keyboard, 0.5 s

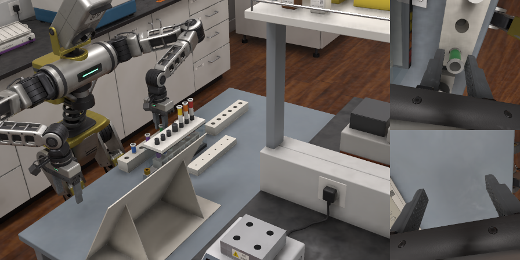R -452 950 1265, 0 100 0, -79 0 61, 80. L -198 998 1723, 0 100 0, -79 0 61, 29. Base. Camera 1071, -3 51 86, 100 7 0

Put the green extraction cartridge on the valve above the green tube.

L> r4 x17
